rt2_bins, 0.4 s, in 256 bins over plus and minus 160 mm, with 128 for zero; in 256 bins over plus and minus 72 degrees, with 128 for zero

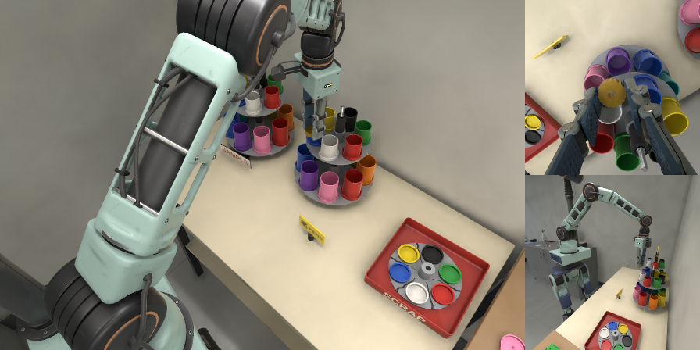R 559 228 278, 0 0 -100, 19 98 0, 31. Base. Camera 114 -249 905, 33 53 -78, 81 -58 -6

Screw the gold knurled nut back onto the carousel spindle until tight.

0 182 127 172 128 128 148 222 128 128 128
